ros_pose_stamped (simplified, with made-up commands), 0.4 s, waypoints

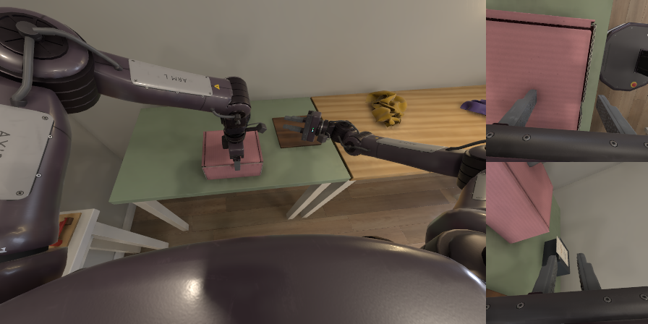R 606 -239 165, 48 86 -14, 28 0 96, 28. L 478 -19 127, 0 0 -100, -100 0 0, 85. Base. Head -6 57. Camera 126 -10 646, 53 -5 -84, -10 -100 0
right_pose: {position: {x: 0.6061, y: -0.2390, z: 0.1653}, orientation: {x: 0.278, y: 0.703, z: 0.649, w: 0.087}}
right_gripper: {position: 0.0278}
left_pose: {position: {x: 0.4778, y: -0.0186, z: 0.1270}, orientation: {x: -0.706, y: 0.708, z: -0.001, w: 0.001}}
left_gripper: {position: 0.0845}
base: {forward: 0.0000, left: 0.0000, turn_left: 0.000}
head: {pan: -0.098, tilt: 1.000}

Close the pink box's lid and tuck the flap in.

right_pose: {position: {x: 0.6070, y: -0.2383, z: 0.1652}, orientation: {x: 0.279, y: 0.703, z: 0.648, w: 0.087}}
left_pose: {position: {x: 0.4796, y: -0.0079, z: 0.1293}, orientation: {x: -0.706, y: 0.708, z: 0.001, w: 0.000}}
left_gripper: {position: 0.0843}
base: {forward: 0.0005, left: -0.0003, turn_left: 0.000}
